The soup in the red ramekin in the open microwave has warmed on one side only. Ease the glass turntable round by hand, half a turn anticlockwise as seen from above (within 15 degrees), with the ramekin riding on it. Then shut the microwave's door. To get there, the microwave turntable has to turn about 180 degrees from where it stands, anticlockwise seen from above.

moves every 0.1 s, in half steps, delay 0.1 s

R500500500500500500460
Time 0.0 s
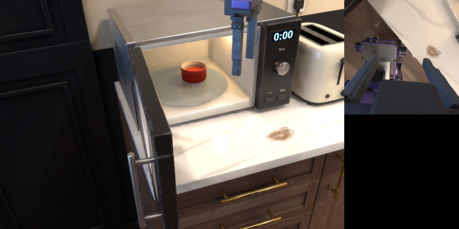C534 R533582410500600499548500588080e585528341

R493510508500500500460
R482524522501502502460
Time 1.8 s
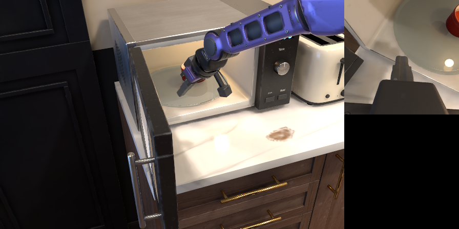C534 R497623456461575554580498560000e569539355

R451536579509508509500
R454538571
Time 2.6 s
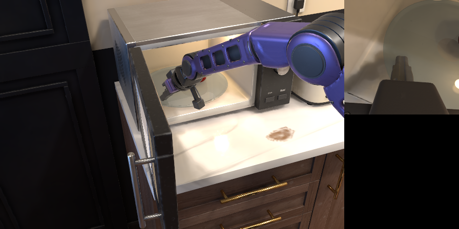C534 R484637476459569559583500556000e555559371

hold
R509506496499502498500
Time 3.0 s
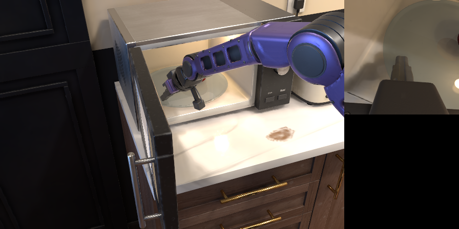C534 R485637475460569560583500556000e555558370

R541506483500508500500
R552506484500510500500
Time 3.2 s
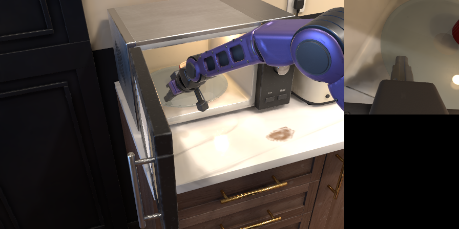C534 R490637473461569562585500553000e557555367

R560506487497510499500
R564506494497510499500
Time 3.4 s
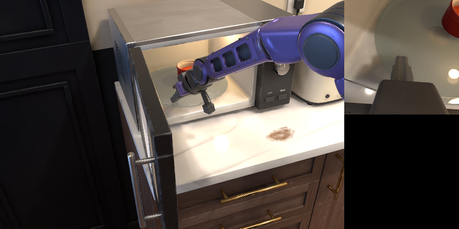C534 R494637471463568563586500551000e557553366

R567506501499512498500
R566506508499512498500
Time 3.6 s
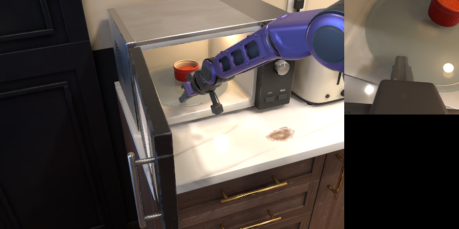C534 R501637471465569564588500547000e560550365

R564506514497512499500
R562506523497512499500
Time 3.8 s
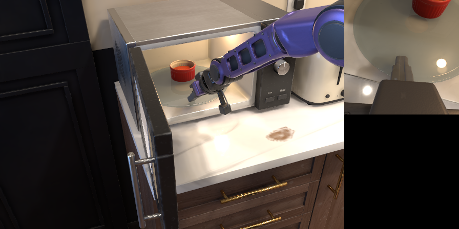C534 R510637472469569565590500543000e563547364

R559506530499512498500
R555506536499510498500
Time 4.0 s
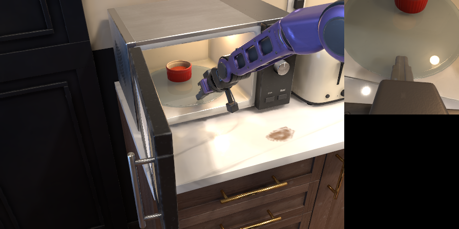C534 R516637475472569567592500539000e564547365

R552506539499510498500
R543506539500510500500
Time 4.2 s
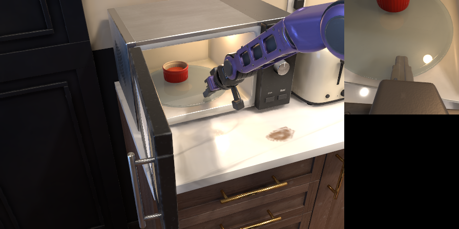C534 R520637478474569567593500536000e565547366

R531506536500510500500
R520506528
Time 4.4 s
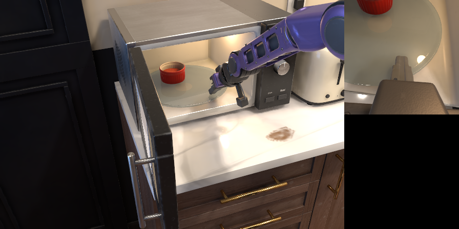C534 R525637483477569569595500532000e566549369

R511506519497504499500
R507506510
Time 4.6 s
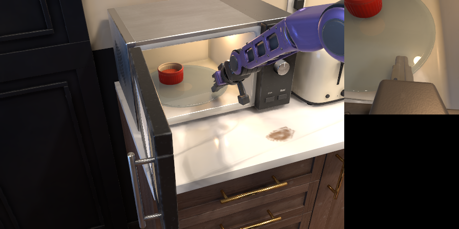C534 R527637485478569569595500531000e566550370

hold
R500506500
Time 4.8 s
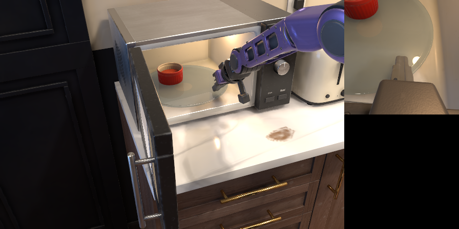C534 R527637486478569569595500530000e566550370

hold
R499504498
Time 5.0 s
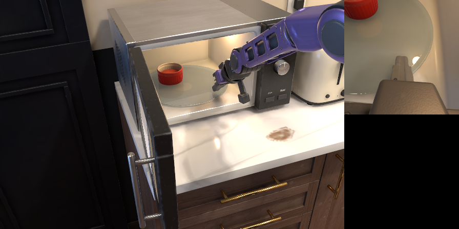C534 R527637486478569569595500530000e566550370

R493494490499498498500
R483482477500496500500
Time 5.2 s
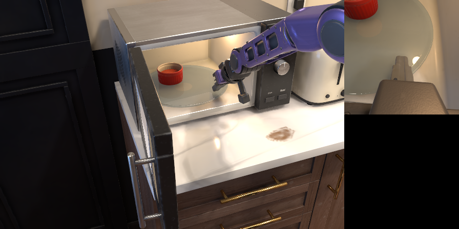C534 R527637486478569569595500530000e566550370

R460474457500490500500
R438482441500484500500
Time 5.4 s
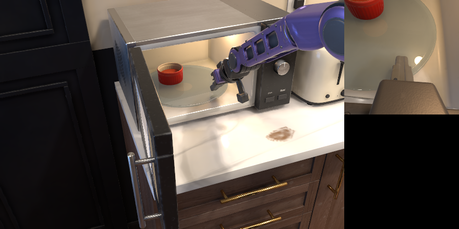C534 R524634483477569568595500532000e566549368

R415490443500482500500
R403496455500482500500
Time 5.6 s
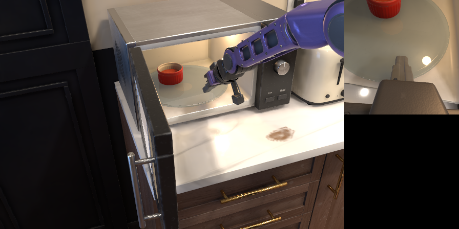C534 R516633476472569567592500539000e566546364

R393498476500482500500
R394502495500482500500
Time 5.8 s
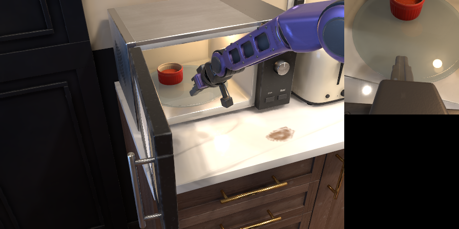C534 R502632471467569564589500546000e561548363

R404510513500482500500
R420516523500484500500
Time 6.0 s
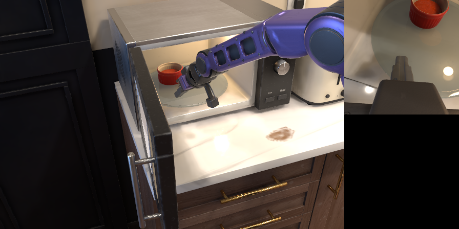C534 R493633472464569562586500551000e559550364

R452522521
R482526509
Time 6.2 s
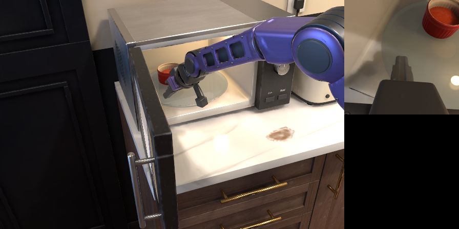C534 R486635475461570560583499555000e556556368

R504516498
R518508491
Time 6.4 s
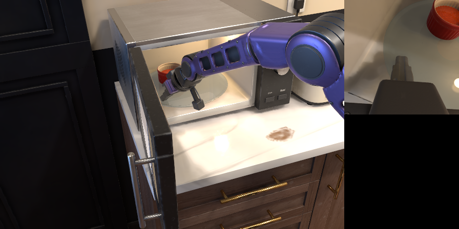C534 R485637475460569560583500555000e555558370

R532508487498504501500
R541508485497508499500
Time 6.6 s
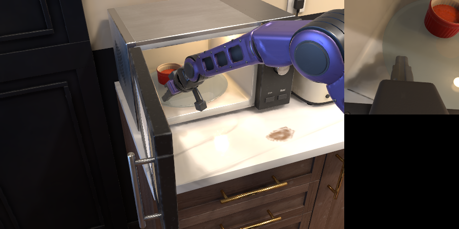C534 R487637474460569561583500555000e556557369

R551508487499510498500
R558508488499510498500
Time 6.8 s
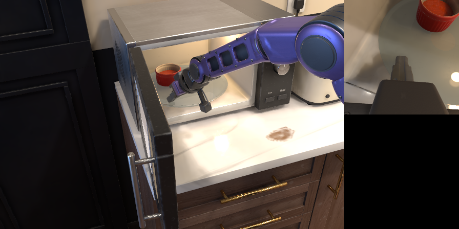C534 R491637472462569562585500553000e557554368

R566508495497512499500
R567508501497512499500
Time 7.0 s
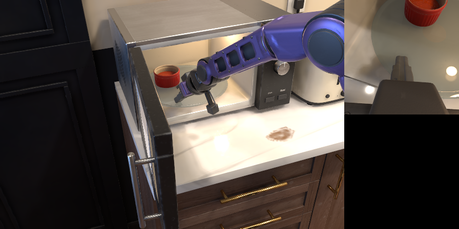C534 R497637471464569563587500550000e559551365

R566508508499512498500
R564508514499512498500
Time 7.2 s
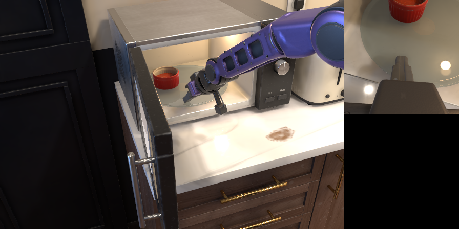C534 R504637471466569564589501546000e561549364

R561506522499512498500
R560506529499512498500
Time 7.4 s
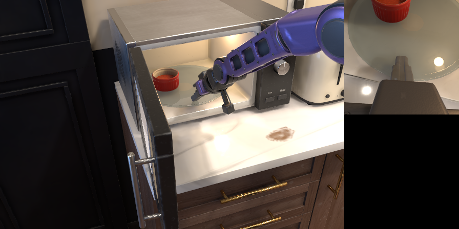C534 R512637473470569566591500541000e563547364

R557506535499512498500
R552506539499510498500
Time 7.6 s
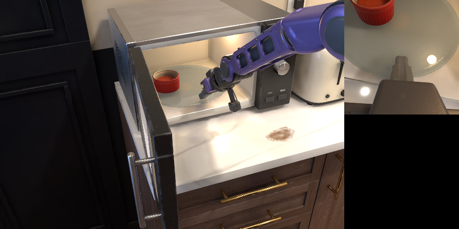C534 R518637476473569567593500537000e565547365

R542506537500510500500
R532508534500508500500
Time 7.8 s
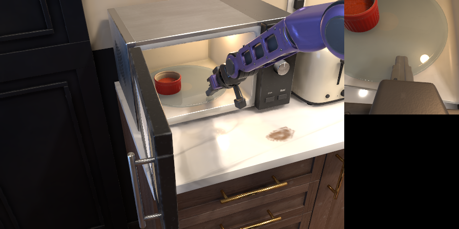C534 R522637480475569568594500535000e565548366

R521508525498506501500
R513508518497504499500
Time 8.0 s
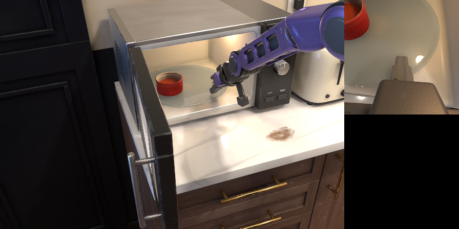C534 R525637483477569569595500532000e566549368

R504508509
hold
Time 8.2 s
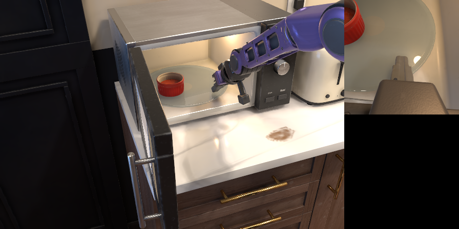C534 R526637485478569568595500531000e566550370

hold
R498488487
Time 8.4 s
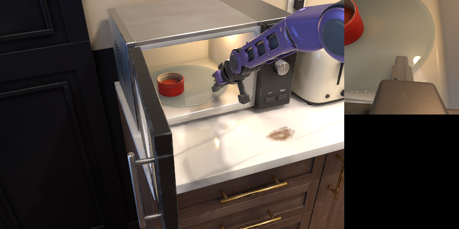C534 R526637485478569569595500531000e566550370

R497466475
R491436458
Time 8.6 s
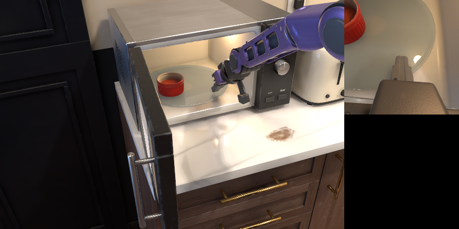C534 R526635483478570568595500531000e566549369

R480424441
R473422431
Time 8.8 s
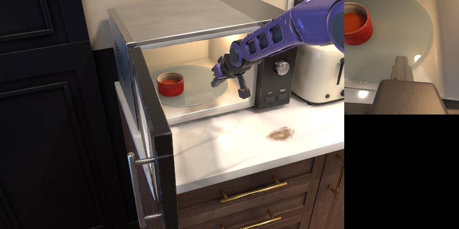C534 R525628478478570568595500531000e566545363

R470424428
R466426425499498498500
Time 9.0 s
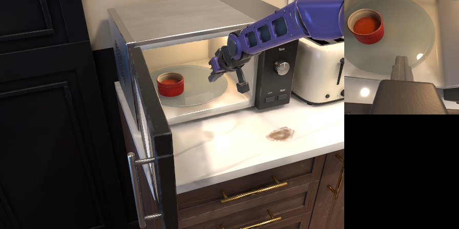C534 R522619470478570568595500531000e566540355

R464428424496496497500
R462432425494496496500
